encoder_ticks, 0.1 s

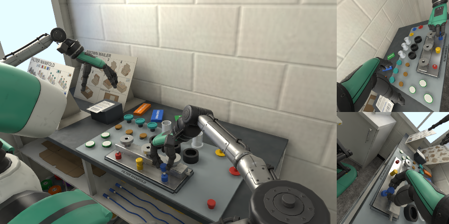R joints 111 51 -97 107 121 -60 -41, 448 -69 82, 1 0 -100, -2 100 0, 17, tips 16 32 124, 24 64 125, 6 65 125, -10 42 56, -22 41 51. L joints 128 69 -92 95 110 -78 -9, 516 287 248, 0 0 -100, -78 63 0, 96, tips 15 12 123, 21 -106 124, 4 -106 125, -13 -107 122, -28 -104 102. Torso joints 220. Base. Camera -7 -434 564, 71 54 -45, 59 -81 -2
3306,2625,945,3270,3423,1361,1576,17,16,32,124,24,64,125,6,65,125,-10,42,56,-22,41,51,3509,2828,1002,3123,3300,1161,1942,96,15,12,123,21,-106,124,4,-106,125,-13,-107,122,-28,-104,102,220,0,0,2048

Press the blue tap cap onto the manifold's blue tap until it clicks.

3306,2625,946,3268,3426,1359,1575,2,16,43,121,23,59,124,6,59,123,-10,42,56,-21,41,51,3509,2828,1002,3123,3300,1161,1941,96,15,12,123,21,-106,124,4,-106,125,-13,-107,122,-28,-104,102,220,0,0,2048
